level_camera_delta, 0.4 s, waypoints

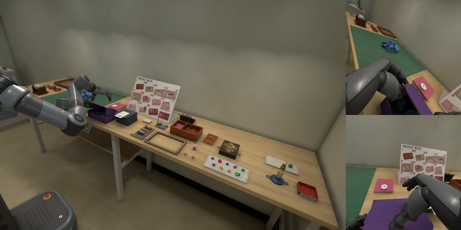R -489 504 1184, -21 90 39, 83 -4 55, 96, tips 17 -9 123, 29 104 124, 6 103 125, -18 103 121. L -586 570 1219, 75 42 52, 61 -11 -79, 0, tips 17 -36 123, 24 -53 125, 6 -52 124, -13 -50 121. Base. Camera 670, 3 45 89, 100 -7 0

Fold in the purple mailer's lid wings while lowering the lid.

R500500500501501499500t500500500i500499501m500500500r500499500 L500500500499500500505t500503501i500498500m500497500r500498500 B500500500
